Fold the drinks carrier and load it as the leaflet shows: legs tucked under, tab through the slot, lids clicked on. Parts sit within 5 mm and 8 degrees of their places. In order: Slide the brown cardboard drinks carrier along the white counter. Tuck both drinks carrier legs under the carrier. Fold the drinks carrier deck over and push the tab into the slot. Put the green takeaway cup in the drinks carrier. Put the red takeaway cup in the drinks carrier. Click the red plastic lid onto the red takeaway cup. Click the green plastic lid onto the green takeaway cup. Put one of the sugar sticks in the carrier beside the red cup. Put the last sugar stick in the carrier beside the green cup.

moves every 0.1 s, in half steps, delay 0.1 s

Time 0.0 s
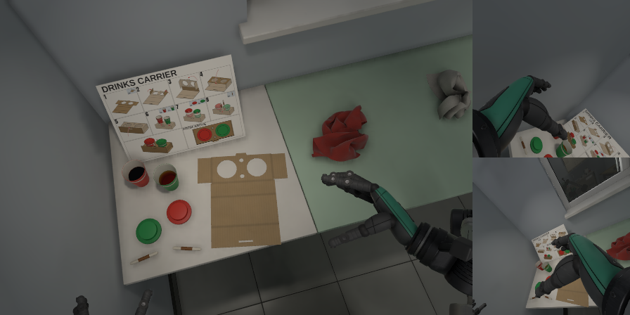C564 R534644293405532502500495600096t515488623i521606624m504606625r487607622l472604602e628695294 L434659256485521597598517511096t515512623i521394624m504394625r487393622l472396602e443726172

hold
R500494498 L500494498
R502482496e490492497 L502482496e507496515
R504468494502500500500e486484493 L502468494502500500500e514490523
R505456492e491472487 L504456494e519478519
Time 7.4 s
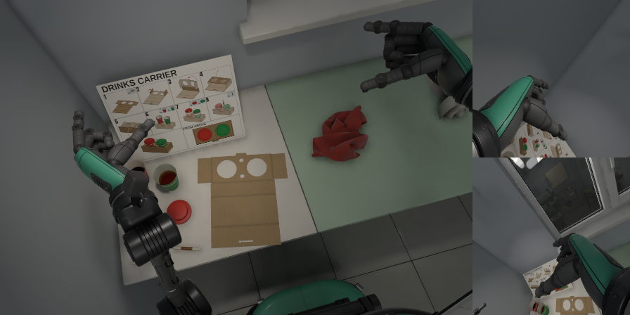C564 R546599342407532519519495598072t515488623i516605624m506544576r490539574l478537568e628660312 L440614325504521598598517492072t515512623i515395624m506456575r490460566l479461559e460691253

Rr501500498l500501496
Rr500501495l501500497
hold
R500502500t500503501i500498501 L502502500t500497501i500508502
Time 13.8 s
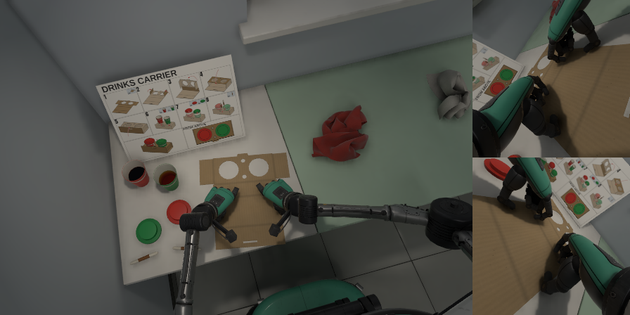C564 R514757332495600506434492575029t516517607i516579607m506543574r490540566l479539560e616695298 L478757328503600507450508414030t514484607i516422608m506456574r490460566l478461560e459704222

R546506497500486500500t500498500 L546506479500486498500t503502500
R544506497500486500500 L542506479500486500500t503502500
R540506499500486500500t500497500 L537506481500488500500
R532506498500490500500 L529506486500492498500
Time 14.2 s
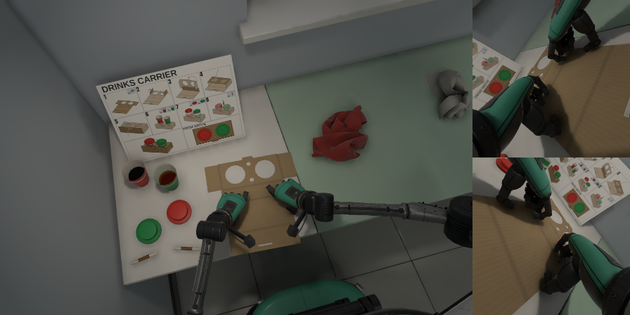C564 R523757331494600506427492568029t516517607i516579607m506543574r490540566l479539560e626693298 L487757324503600507459508409030t515484607i516422608m506456574r490460566l478461560e462707217

R522508500498494500500t499496501 L521506489500494498500
R512508501
R506508500500498500500
Lt503503501
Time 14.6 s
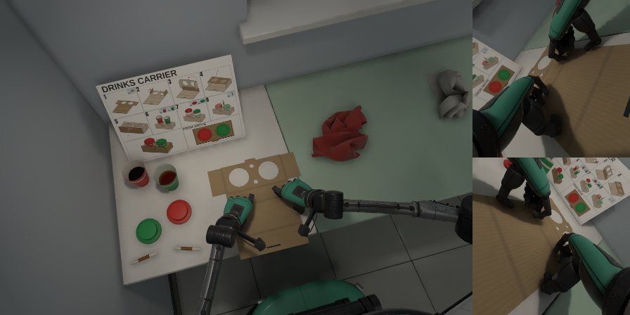C564 R527757331494600505424492564030t516516607i516579607m506543574r490540566l479539560e631691298 L491757322503600508463508407030t516484607i516422608m506456574r490460566l478461560e464708214

hold
R504508500t499496500 L502504498
R504502502t498496500 L502500498
R506494506500498498500 L500494502500502500500
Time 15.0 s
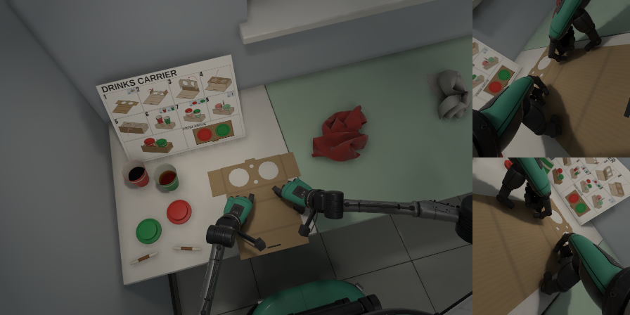C564 R527757331494600505423492564030t516516607i516579607m506543574r490540566l479539560e631691298 L492757322503600507463508407031t517485607i516422608m506456574r490460566l478461560e464708214

R509488521500490500500 L487486517500510500500t501502500
R507486537500482500500t500500499 L472482532500518500500t499500500
R510488555500476500500t501502499 L459488547500526500500t498498499
R512492563500472500500t501502499 L452494557500532500500t498498499
